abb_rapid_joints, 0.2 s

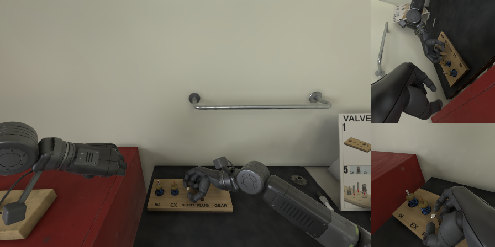R joints 69 24 -64 89 79 -46 43, 533 80 44, -32 66 -67, 91 42 -1, 13, tips 18 27 107, 18 67 108, 6 44 74, -10 40 66, -22 39 59. L joints 92 79 -68 125 93 -55 -43, 470 264 167, 56 12 -82, -21 98 0, 9, tips 15 -30 124, 15 -64 126, 7 -44 74, -10 -40 66, -21 -39 60. Torso joints 193. Base. Head 9 20. Camera 163 15 503, 87 14 -48, 15 -99 -2
T_ROB_R: MoveAbsJ [68.6,24.4,-64.1,89.2,78.6,-45.8,42.5], vmax, fine, tool0;
T_ROB_R: g_MoveTo 13.5;
T_ROB_R: Set_thumb [17.6,26.8,106.6];
T_ROB_R: Set_index [17.6,67.1,108.0];
T_ROB_R: Set_middle [6.0,43.5,73.9];
T_ROB_R: Set_ring [-10.2,39.9,65.6];
T_ROB_R: Set_little [-21.7,39.1,59.2];
T_ROB_L: MoveAbsJ [92.2,79.3,-68.2,124.8,92.9,-54.6,-42.8], vmax, fine, tool0;
T_ROB_L: g_MoveTo 9.2;
T_ROB_L: Set_thumb [15.2,-29.8,124.3];
T_ROB_L: Set_index [15.0,-64.3,125.6];
T_ROB_L: Set_middle [6.6,-43.5,74.2];
T_ROB_L: Set_ring [-9.6,-40.3,66.3];
T_ROB_L: Set_little [-21.2,-39.0,59.8];
Set_torso [192.8];
Set_base [0.0,0.0,0.0];
Set_head [8.5,20.1];

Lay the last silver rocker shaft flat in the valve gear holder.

T_ROB_R: MoveAbsJ [69.9,24.5,-63.5,90.1,78.8,-47.2,43.9], vmax, fine, tool0;
T_ROB_R: Set_thumb [17.6,26.9,106.6];
T_ROB_R: Set_index [17.8,66.6,108.1];
T_ROB_R: Set_middle [6.0,43.6,74.0];
T_ROB_R: Set_little [-21.4,39.4,59.3];
T_ROB_L: g_MoveTo 8.9;
T_ROB_L: Set_thumb [15.2,-29.5,124.3];
T_ROB_L: Set_index [15.5,-64.7,124.9];
T_ROB_L: Set_ring [-9.6,-40.3,66.4];
T_ROB_L: Set_little [-20.7,-39.1,59.9];
